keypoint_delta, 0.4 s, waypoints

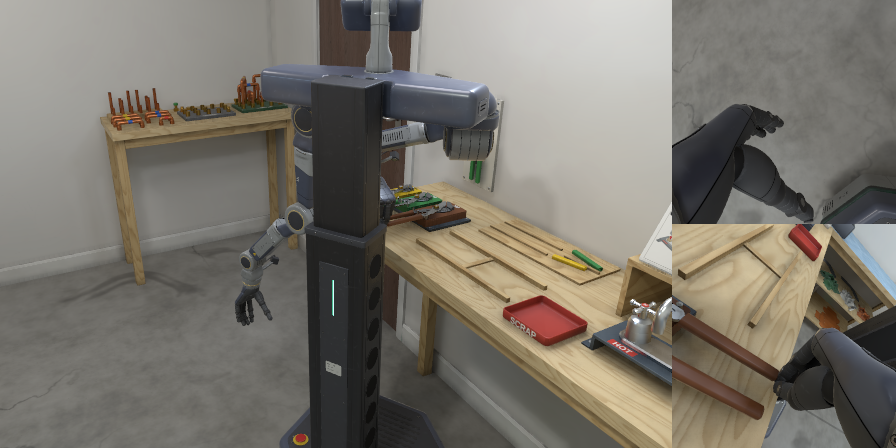R 143 713 1599, -1 100 -1, 47 0 -88, 0, tips 14 43 124, 16 52 126, 7 44 70, -10 40 62, -21 40 56. L -259 1117 1695, 36 88 -32, 66 -48 -57, 96, tips 15 12 123, 21 -106 124, 4 -106 125, -13 -107 122, -28 -104 102. Base. Camera 1612, 0 41 91, 100 0 0

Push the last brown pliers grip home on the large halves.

R516500510502501502502501502t506536479i509462476m500500496r500501495l500501497 L500500500
